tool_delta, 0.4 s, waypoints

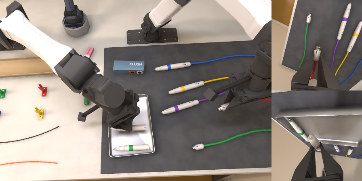R -49 706 225, 63 74 -22, -3 31 95, 17. L 228 621 256, -2 99 -14, -26 13 96, 15. Camera 758, -3 90 44, 100 4 0

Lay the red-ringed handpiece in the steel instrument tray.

R517501523492493499490 L505501561486525496490
